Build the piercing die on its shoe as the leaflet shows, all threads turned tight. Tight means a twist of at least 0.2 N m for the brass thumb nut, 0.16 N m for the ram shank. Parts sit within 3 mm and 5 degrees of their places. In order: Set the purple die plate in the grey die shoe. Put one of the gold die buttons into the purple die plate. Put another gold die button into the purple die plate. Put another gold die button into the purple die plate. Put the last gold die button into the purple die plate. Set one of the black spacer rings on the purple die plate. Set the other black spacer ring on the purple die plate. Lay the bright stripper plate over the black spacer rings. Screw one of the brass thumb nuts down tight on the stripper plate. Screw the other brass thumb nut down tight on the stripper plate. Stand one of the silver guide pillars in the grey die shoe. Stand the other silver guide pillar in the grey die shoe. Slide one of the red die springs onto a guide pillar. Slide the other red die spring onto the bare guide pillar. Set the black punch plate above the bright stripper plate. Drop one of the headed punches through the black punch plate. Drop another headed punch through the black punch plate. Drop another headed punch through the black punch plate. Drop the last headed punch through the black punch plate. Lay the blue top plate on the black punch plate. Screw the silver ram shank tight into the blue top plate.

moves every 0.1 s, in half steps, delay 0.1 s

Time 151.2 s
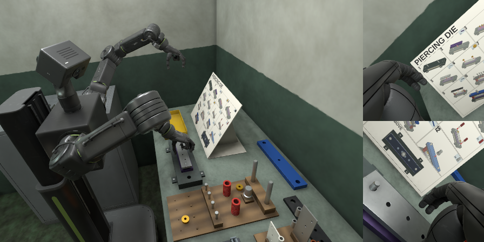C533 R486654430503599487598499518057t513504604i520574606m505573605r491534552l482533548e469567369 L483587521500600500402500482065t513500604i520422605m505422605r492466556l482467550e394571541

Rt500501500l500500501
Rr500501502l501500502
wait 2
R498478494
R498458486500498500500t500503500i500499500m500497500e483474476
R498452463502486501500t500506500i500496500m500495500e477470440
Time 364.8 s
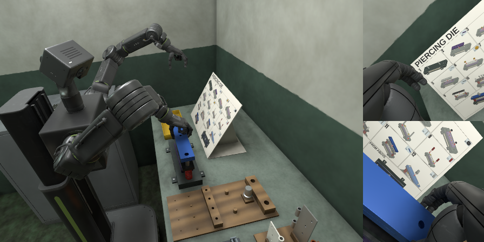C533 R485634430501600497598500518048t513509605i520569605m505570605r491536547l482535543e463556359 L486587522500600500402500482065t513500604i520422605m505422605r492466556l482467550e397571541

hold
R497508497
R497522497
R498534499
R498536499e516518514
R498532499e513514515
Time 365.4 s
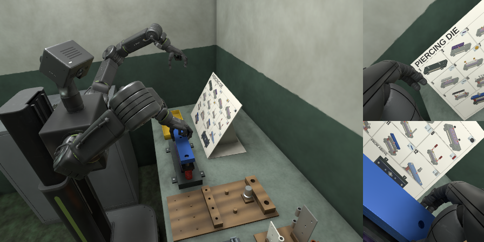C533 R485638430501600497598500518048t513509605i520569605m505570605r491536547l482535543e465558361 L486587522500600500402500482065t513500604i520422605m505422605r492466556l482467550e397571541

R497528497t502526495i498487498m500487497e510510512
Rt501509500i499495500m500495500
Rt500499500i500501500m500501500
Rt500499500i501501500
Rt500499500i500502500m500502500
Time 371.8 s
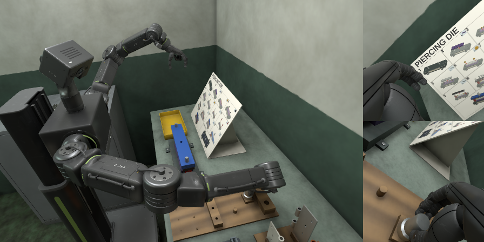C533 R544657373500600499499501600019t513524604i520556606m505555605r492534553l483533548e475604338 L486587521500600500402500482065t513500604i520422605m505422605r492466556l482467550e397571541

Rr500500498l500500498
Rr500500498l500500498
R497498503t501514496i499493498r500500498
Rr500500498l500500498
Rt502515496i499492498r500500498l500501498
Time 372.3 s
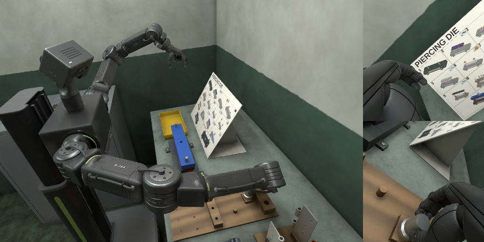C533 R544657373500600499499501600018t513524604i520555605m505555605r492534550l482533545e475604338 L486587521500600500402500482065t513500604i520422605m505422605r492466556l482467550e397571541

R496498501
Rm500494498r500501498
Rt502516495l500501499
hold
Ri499491497m500493497r499501499
R496494501t502517494l500501500
R496480501r499501500
R496458501r500501500
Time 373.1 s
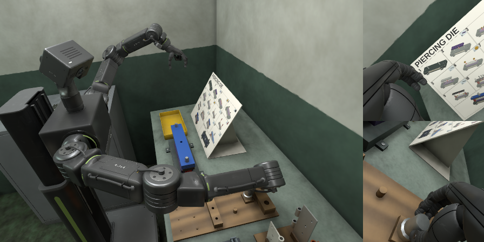C533 R544657374500600499499501600018t513524604i521555605m505555605r491535547l482535543e475604338 L486587521500600500402500482065t513500604i520422605m505422605r492466556l482467550e397571541

R491432505e497462497
R481412516500498500500
R464410529500488500500
R448420545501472502500
R434440560501460502500e494464500
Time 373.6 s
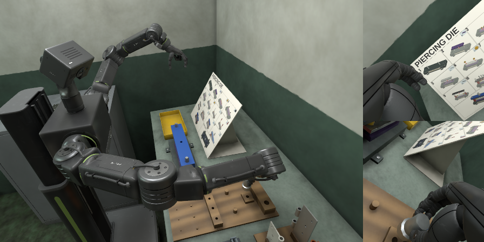C533 R541643377500600499495501600018t513525604i521555605m505555605r492536547l482535543e473596335 L486587521500600500402500482065t513500604i520422605m505422605r492466556l482467550e397571541

R422456571501452502500e495466504
R414466580502450499500e495464504
R409470583502450499500e496462509
R407470584502450501500e501462518
R407472584501450502500e504460528
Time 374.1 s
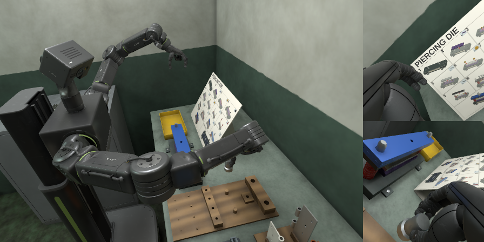C533 R525634392501600499463501593018t513525604i521555605m505555605r492536547l482535543e472588335 L486587521500600500402500482065t513500604i520422605m505422605r492466556l482467550e397571541

R409472585501450502500e506460538
R409472585501450502500e506456544
R409472585501450502500e506454552
R407472584501450502500e506452560
R407472584501450502500e502450566
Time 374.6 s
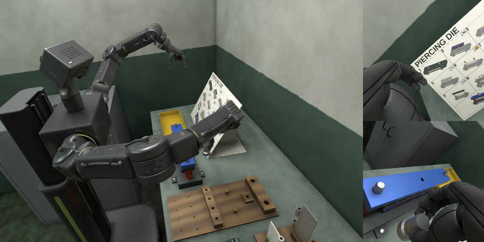C533 R507629409500600499433501574018t513525604i521555605m505555605r492536547l482535543e472578344 L486587521500600500402500482065t513500604i520422605m505422605r492466556l482467550e397571541

R409472583502450501500t503517495i498490497e499446573
R414472580502452501500e495446578
R422476571502456499500e492448577
R436480555500466500500e490458567
R456486537500476500500e491468548
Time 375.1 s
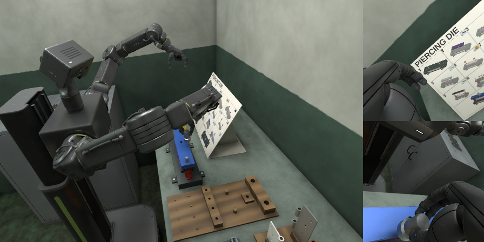C533 R490624426500600500412500547018t513525604i520555605m505555605r492536547l482535543e471567358 L486587522500600500402500482065t513500604i520422605m505422605r492466556l482467550e397571541

R474490520e494482531
R486494508502494501500e497490518
hold
hold
R498498499500500500500
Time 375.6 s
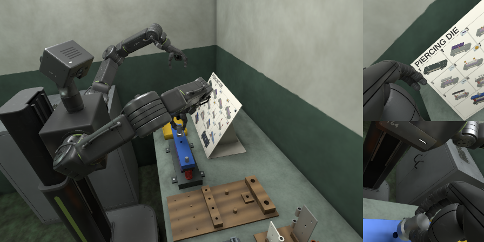C533 R485623430500600500408500540018t513525604i520555605m505555605r492536547l482535543e470564362 L486587521500600500402500482065t513500604i520422605m505422605r492466556l482467550e397571541

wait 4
R499498496
hold
R498498494
hold
hold
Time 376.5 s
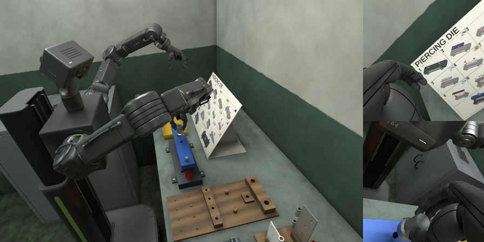C533 R485623430500600500408500540018t513525604i520555605m505555605r492536547l482535543e470564362 L486587522500600500402500482065t513500604i520422605m505422605r492466556l482467550e397571541

hold
hold
R499510498
R500524500499500498500e516526498
R500534500e520534497
R499534498e519536495
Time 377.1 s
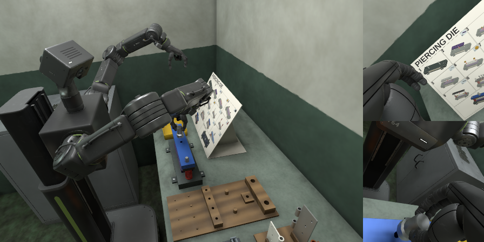C533 R485625430500600500408500540018t513525604i520555605m505555605r492536547l482535543e472567361 L486587522500600500402500482065t513500604i520422605m505422605r492466556l482467550e397571541

R499528498499500498500e515530496
R498520499e512524497
R498510499e508516500
R497506497500506500500e506512492
R499502496500544500500e502520456
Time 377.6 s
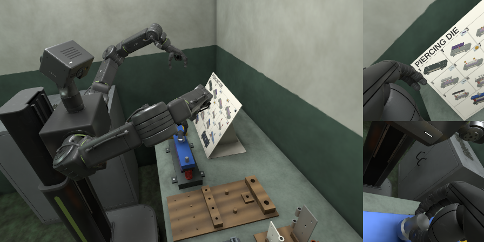C533 R485630430501600499408501540018t514525604i520555605m505555605r492536547l482535543e473571360 L486587521500600500402500482065t513500604i520422605m505422605r492466556l482467550e397571541

R499502496500588500500e497534416
R499500496500622500500e485530392
R498500494500636500500
R499500496502642499500e453466420
R499500496502642499500
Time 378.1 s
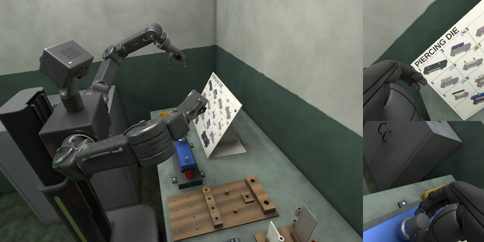C533 R485630430501600497453503588018t513525604i520555605m505555605r492536547l482535543e470573343 L486587521500600500402500482065t513500604i520422605m505422605r492466556l482467550e397571541

R497500497502642499500e426390494
R496500499504638499500
R496500499504622499500
R497500497504606499500e383354632
R498500494500594500500e406402617
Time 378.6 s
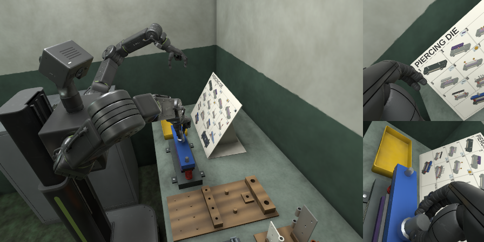C533 R485631430499600499546502589018t512524604i520555605m505555604r492536547l482535543e450544353 L486587521500600500402500482065t513500604i520422605m505422605r492466556l482467550e397571541

R498500494500602500500e449452585
R499500496500616500500e491488558
R499500498501632498500e529514544
R499500498501640498500e558536546
R498500499499642498500e570548557
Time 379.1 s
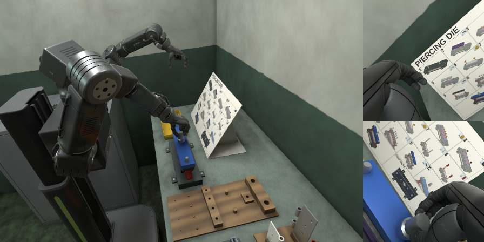C533 R485631430498600500595502530018t512525604i521555605m505555604r492536547l482535543e447540366 L486587521500600500402500482065t513500604i520422605m505422605r492466556l482467550e397571541

R498500499498642501500
R498500499498642501500
R496500499498642501500e499516610
R494496500498610501500t504518494i498490497m500494498
R495492497498566501500
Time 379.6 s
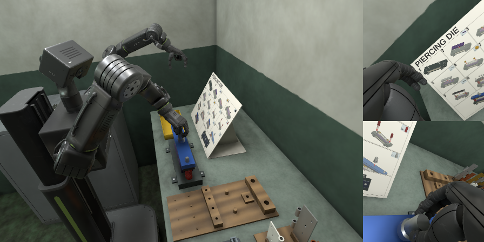C533 R485631430499600502576502435018t512524605i520555605m505555604r492536547l482535543e452546383 L486587522500600500402500482065t513500604i520422605m505422605r492466556l482467550e397571541

R497490497
R497490497
hold
hold
R498494499499456498500t503512496i498493498m500496498e486484485
